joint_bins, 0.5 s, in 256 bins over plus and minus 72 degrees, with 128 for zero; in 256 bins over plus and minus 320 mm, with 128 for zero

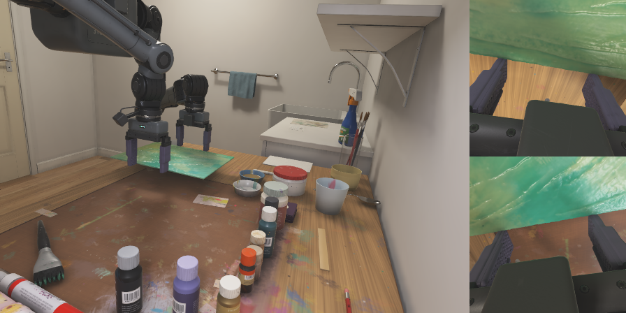R joints 88 42 -118 115 -65 -14 71, 380 -216 67, 0 -2 -100, 100 -1 0, 94. L joints 4 -3 -30 108 -3 -113 -57, 383 42 67, -1 2 -100, -100 1 1, 94. Torso joints 501. Base. Camera 838 -847 332, -30 91 -29, 94 34 8

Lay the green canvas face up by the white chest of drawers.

128 128 128 128 128 128 128 255 128 128 128 128 128 128 128 255 128 128 181 128
